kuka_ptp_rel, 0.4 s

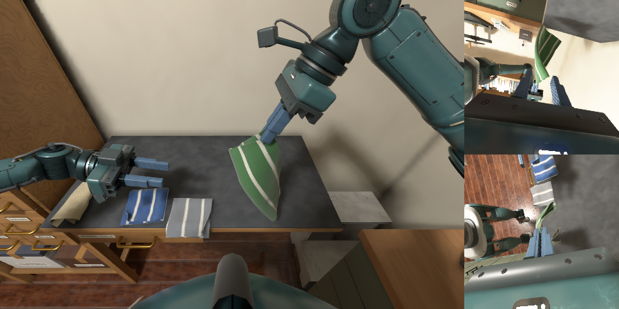R joints 81 34 -52 109 102 -99 -13, 399 -66 1171, -1 43 -90, 100 1 -1, 3. L joints 79 73 -99 109 -9 52 -104, 394 159 1067, 0 -98 -18, 100 0 0, 38. Torso joints 445. Base. Head 0 42. Camera 113 0 1380, 74 0 -67, 0 -100 0

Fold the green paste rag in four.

R: PTP_REL {A1 -0.23, A2 -0.87, A3 0.30, A4 -1.64, A5 1.28, A6 -1.28, A7 -5.77}
R: GRIP(4.4)
L: PTP_REL {A1 0.52, A2 -5.04, A3 0.39, A4 -3.84, A5 0.77, A6 4.36, A7 2.97}
